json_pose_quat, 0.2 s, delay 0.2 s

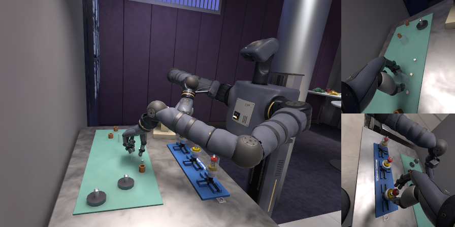R 402 -26 975, 0 0 -100, 61 79 0, 27, tips 14 25 125, 23 67 126, 7 67 125, -10 41 65, -21 40 58. L 633 15 903, 0 0 -100, -61 79 0, 31, tips 15 -23 125, 24 -69 126, 6 -69 125, -10 -40 66, -22 -39 59. Base. Camera 777 749 1281, -35 -90 -27, -94 34 8
{"right": {"position": [0.402, -0.026, 0.975], "rotation": [0.002, -0.323, -0.946, 0.001], "gripper": 0.027, "thumb": [0.014, 0.025, 0.125], "index": [0.023, 0.067, 0.126], "middle": [0.007, 0.067, 0.125], "ring": [-0.010, 0.041, 0.065], "little": [-0.021, 0.040, 0.058]}, "left": {"position": [0.633, 0.015, 0.903], "rotation": [0.001, -0.320, 0.947, -0.002], "gripper": 0.031, "thumb": [0.015, -0.023, 0.125], "index": [0.024, -0.069, 0.126], "middle": [0.006, -0.069, 0.125], "ring": [-0.010, -0.040, 0.066], "little": [-0.022, -0.039, 0.059]}, "base": [0.000, 0.000, 0.000]}

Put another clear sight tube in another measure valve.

{"right": {"position": [0.409, -0.030, 1.001], "gripper": 0.045, "thumb": [0.015, 0.017, 0.125], "index": [0.023, 0.076, 0.126], "middle": [0.007, 0.076, 0.125], "little": [-0.022, 0.039, 0.060]}, "left": {"rotation": [0.000, -0.320, 0.947, -0.001], "gripper": 0.014, "thumb": [0.016, -0.037, 0.121], "index": [0.023, -0.062, 0.124], "middle": [0.006, -0.065, 0.123], "ring": [-0.010, -0.040, 0.063], "little": [-0.021, -0.040, 0.057]}}
